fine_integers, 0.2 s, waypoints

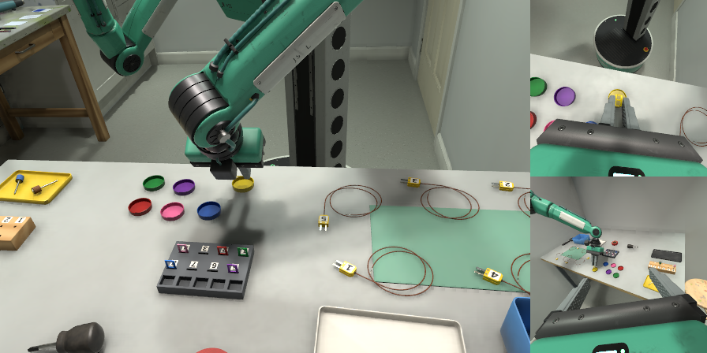R 533 -47 308, 35 86 -37, 93 -37 2, 110. L 500 364 44, -42 -32 -85, -61 79 0, 13. Camera 842 835 459, -52 -61 -60, -72 69 -8
53295,-4670,30810,-18019,-12445,-12432,11000,49963,36387,4394,8406,-24575,2367,1321

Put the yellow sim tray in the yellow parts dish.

53320,-4683,30816,-18009,-12438,-12444,11000,49425,35921,3581,8406,-24579,2377,914
